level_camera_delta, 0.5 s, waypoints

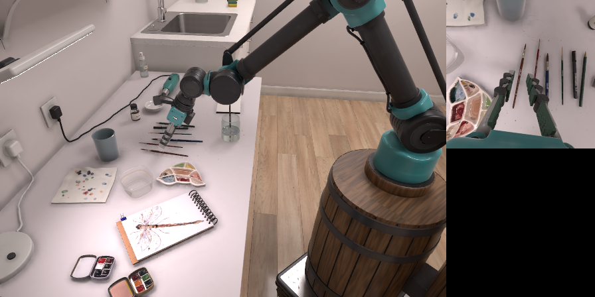R -202 608 886, -45 89 10, 23 0 97, 28. Camera 668, 0 59 81, 100 0 0

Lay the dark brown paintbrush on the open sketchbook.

R480539505500500500499
